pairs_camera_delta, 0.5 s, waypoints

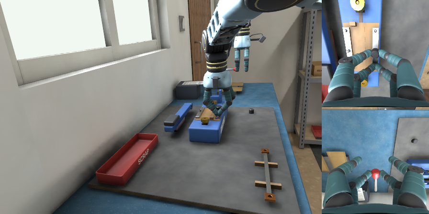R 355 -175 1006, 10 95 30, -35 32 -88, 57, tips 19 -37 131, 19 37 131, -19 16 131, -19 -16 131. L 188 7 747, 15 89 43, 93 2 -36, 10, tips 19 13 129, 19 -14 130, -19 -4 130, -19 5 130. Base. Camera 336, -10 -95 -30

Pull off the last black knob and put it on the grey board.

R: position x=+0 y=+0 z=+0 rotation rx=+0.1 ry=+0.5 rz=+0.2 grip=+1 thumb thumb_x=+0 thumb_y=+0 thumb_z=+0 index index_x=+0 index_y=+0 index_z=+0 middle middle_x=+0 middle_y=-17 middle_z=-7 ring ring_x=+0 ring_y=+16 ring_z=-6 | L: position x=+21 y=-18 z=+9 rotation rx=-8.6 ry=-0.4 rz=+4.2 grip=-10 thumb thumb_x=+0 thumb_y=-3 thumb_z=+0 index index_x=+0 index_y=+9 index_z=-3 middle middle_x=+0 middle_y=+6 middle_z=-3 ring ring_x=+0 ring_y=-6 ring_z=-3 | base forward=+0 left=+0 turn_left=+0.0
